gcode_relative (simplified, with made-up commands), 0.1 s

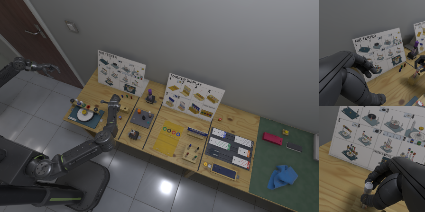R 656 -200 136, 1 50 -87, 100 -1 0, 16, tips 13 23 104, 20 52 105, 5 51 105, -8 34 55, -18 33 50. L 611 155 351, -17 -62 -76, -97 26 0, 41, tips 13 -13 105, 20 -66 106, 5 -66 105, -9 -34 55, -18 -32 50. Base. Camera 165 -775 1382, 41 16 -90, 36 -93 0

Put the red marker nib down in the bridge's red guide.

T1 G91 G1 X0.0 Y0.0 Z0.0 A0.0 B0.0 C0.0 S8.2
T1 M100 (thumb) 0.0 1.1 0.0
T1 M100 (index) 0.0 -1.5 0.0
T1 M100 (middle) 0.0 -1.5 0.0
